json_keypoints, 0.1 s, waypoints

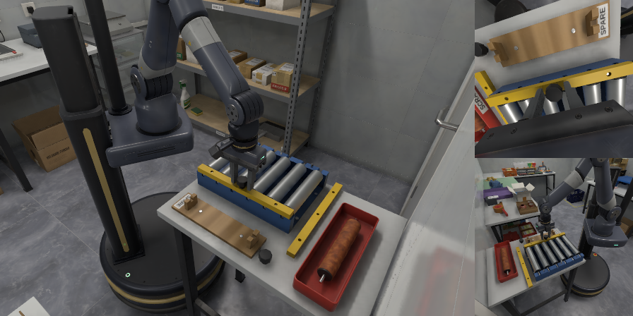R 207 -424 870, 0 -1 -100, -54 84 -1, 41. Base. Camera -48 -989 1430, 31 73 -61, 93 -38 1
{"arm": {"points": [206.7, -422.6, 990.4, 223.3, -449.5, 870.7, 190.1, -398.2, 870.1]}, "base": [0.0, 0.0, 0.000]}

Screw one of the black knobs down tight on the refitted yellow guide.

{"arm": {"points": [206.1, -422.8, 990.6, 232.9, -439.4, 870.9, 180.3, -408.4, 870.4]}, "base": [0.2, -0.4, 0.000]}
